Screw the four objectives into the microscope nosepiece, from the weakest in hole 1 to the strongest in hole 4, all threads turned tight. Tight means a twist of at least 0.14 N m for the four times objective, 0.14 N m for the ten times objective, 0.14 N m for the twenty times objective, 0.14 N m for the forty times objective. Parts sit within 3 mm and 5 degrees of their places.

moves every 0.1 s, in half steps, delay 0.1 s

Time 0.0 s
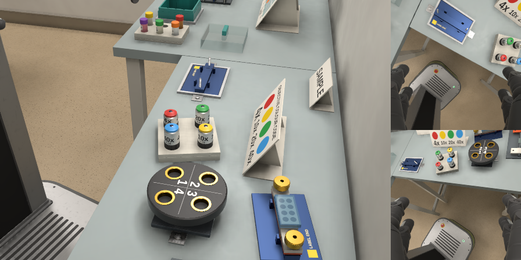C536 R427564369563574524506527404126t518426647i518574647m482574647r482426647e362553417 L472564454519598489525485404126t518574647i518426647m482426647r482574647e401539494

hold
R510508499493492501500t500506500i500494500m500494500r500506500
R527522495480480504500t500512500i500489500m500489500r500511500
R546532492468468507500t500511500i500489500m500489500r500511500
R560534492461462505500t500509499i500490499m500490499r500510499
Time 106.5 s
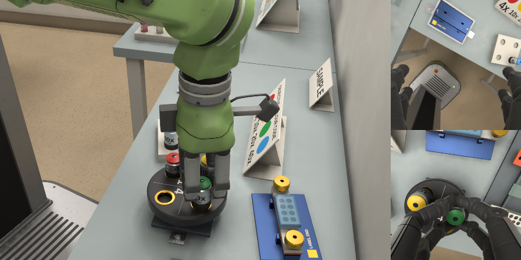C536 R502599348500600500494500400000t519495646i518506646m482506646r482494646e431522375 L472564454519598489525485404126t518574647i518426647m482426647r482574647e401539494

R497498500500610500500
R497498500500610500500
R499498501500612500500
R499498501500612500500
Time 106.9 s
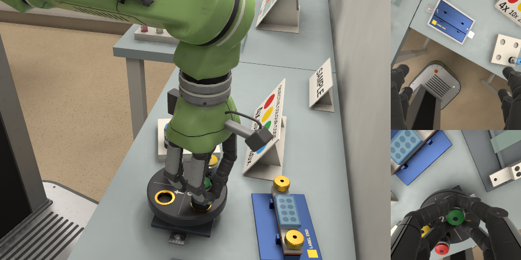C536 R502599348500600500422500437000t519495646i518506646m482506646r482494646e431524375 L472564454519598489525485404126t518574647i518426647m482426647r482574647e401539494

R497498500499610499500
R497498500499610499500
R497498500500612500500
R497498500501612499500
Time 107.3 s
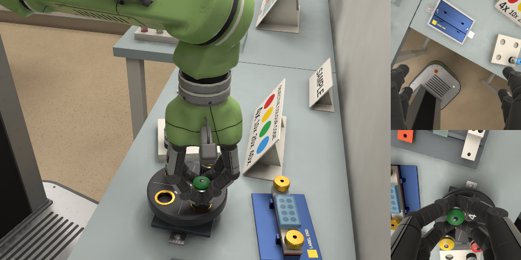C536 R502599348500600500401500515000t519495646i518506646m482506646r482494646e431526375 L472564454519598489525485404126t518574647i518426647m482426647r482574647e401539494

R497500500500612500500
R497498500500610500500
R497498500500610500500
R497498500500612500500
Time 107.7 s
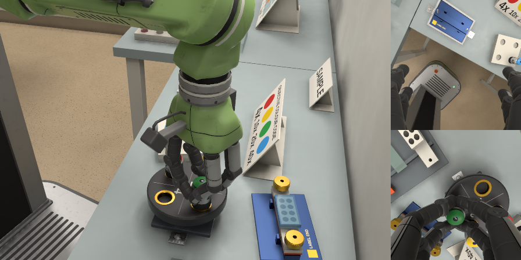C536 R502599348500600500444500583000t519495646i518506646m482506646r482494646e430527375 L472564454519598489525485404126t518574647i518426647m482426647r482574647e401539494

R497498500500612500500
R497498500500610500500
R497498500500610500500
R497498500499610499500
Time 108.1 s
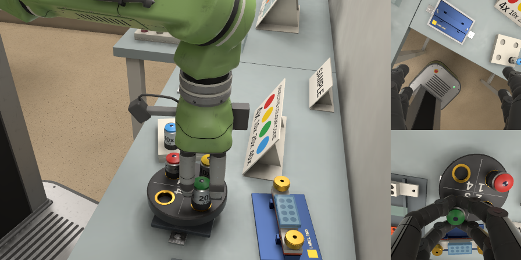C536 R502599348500600500524500597000t519495646i518506646m482506646r482494646e431528375 L472564454519598489525485404126t518574647i518426647m482426647r482574647e401539494

R497498500499612499500
R497498500501612499500
R497498500501612499500
R497498500500610500500
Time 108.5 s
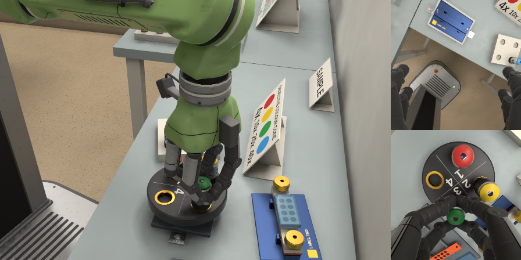C536 R502599348500600500588500547000t519495646i518506646m482506646r482494646e430529375 L472564454519598489525485404126t518574647i518426647m482426647r482574647e401539494

R497498500500610500500
R497498500500610500500
R497498500500612500500
R497498500499612499500
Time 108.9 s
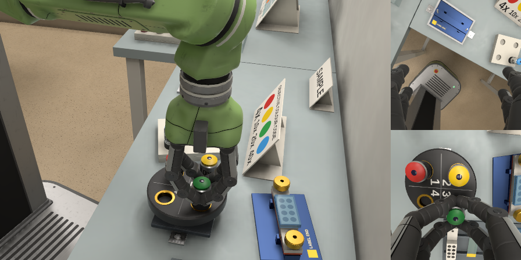C536 R502599348499600500594501467000t519495646i518506646m482506646r482494646e431529375 L472564454519598489525485404126t518574647i518426647m482426647r482574647e401539494

R497498500500604497500
R496498501501564499500
R497498500500524500500
hold
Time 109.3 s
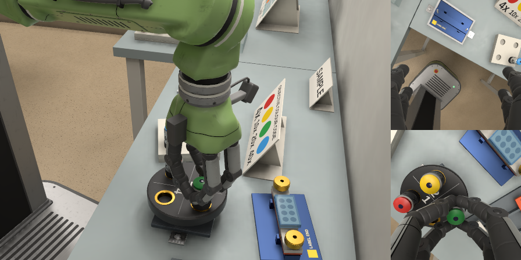C536 R502599348500600500567500425000t519495646i518506646m482506646r482494646e430529375 L472564454519598489525485404126t518574647i518426647m482426647r482574647e401539494

hold
R497498500500498500500i500487494
R497498500500494500500t499505497i500492496m500493496r500507496
R497494500500476500500t499496499i500502499m500502499r500498499
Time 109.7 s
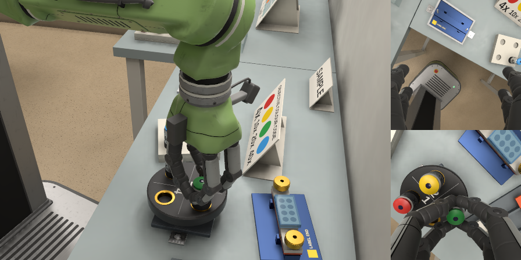C536 R502599348500600500568500427000t519495646i518507646m482506646r482494646e430529375 L472564454519598489525485404126t518574647i518426647m482426647r482574647e401539494

R497490500500450500500t499490500i500508500m500509500r500491500
R497490500500420500500t499490500i500509500m500510501
R497494503500394500500t499491501i500508501m500509502r500492501
R497498503500384500500t500497501i500504501m500504501r500496501
